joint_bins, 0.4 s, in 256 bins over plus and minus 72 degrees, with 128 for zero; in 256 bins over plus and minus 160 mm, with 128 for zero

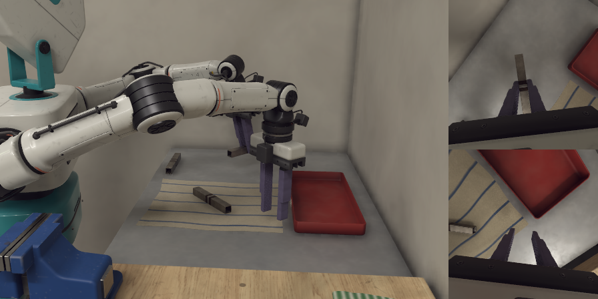R joints 116 12 -124 56 -53 83 7, 588 -133 57, 0 1 -100, 46 -89 -1, 44. L joints 101 37 -88 74 -98 95 68, 608 288 74, 22 14 -96, 53 -84 0, 21. Torso joints 253. Base. Camera 334 -1080 505, 14 94 -30, 99 -15 0

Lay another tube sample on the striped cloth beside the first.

128 128 128 128 128 128 128 87 126 131 133 147 134 123 101 18 128 128 128 128
